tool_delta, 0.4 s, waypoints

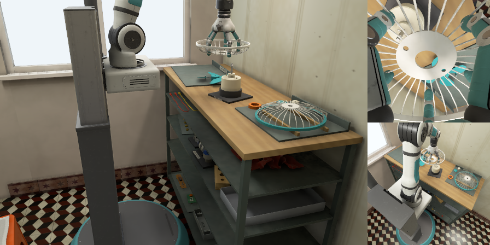R 180 242 1422, -1 100 5, -29 -5 96, 137, tips 0 -80 146, 72 -20 147, 43 59 147, -45 61 146, -72 -20 148. Base. Camera 1359, 0 40 92, 100 0 0

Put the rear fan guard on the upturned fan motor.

R466456548501499500498t500504501i499497500m501503500r500500500l500497500 B500500500
